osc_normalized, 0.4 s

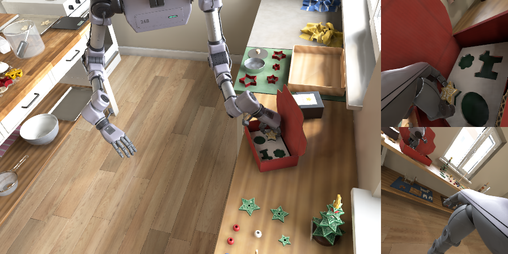R 373 -262 44, 19 18 -96, 72 64 26, 96, tips 15 -12 123, 26 105 124, 5 106 125, -16 106 122, -40 102 103. L 439 406 35, -16 13 -98, -50 -86 -4, 27, tips 15 -16 124, 23 -72 126, 5 -44 72, -11 -40 64, -27 -38 58. Base. Camera 1420 -11 1138, -71 4 -70, 16 98 -10

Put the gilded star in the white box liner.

[0.000, 0.000, 0.000, 0.000, 0.000, 0.000, -1.00, 0.000, 0.000, 0.000, 0.000, 0.000, 0.000, 0.000, 0.000, 0.000, 0.000, 0.000, 0.000, 0.000, 0.000, 0.000, 0.000, 0.000, -0.039, 0.000, 0.000, 0.000, 0.46, -0.001, 0.007, -0.005, 0.000, -0.009, 0.001, 0.000, 0.000, 0.000, 0.000, 0.000, 0.000, 0.000, 0.000, 0.000, 0.000, 0.000, 0.000]
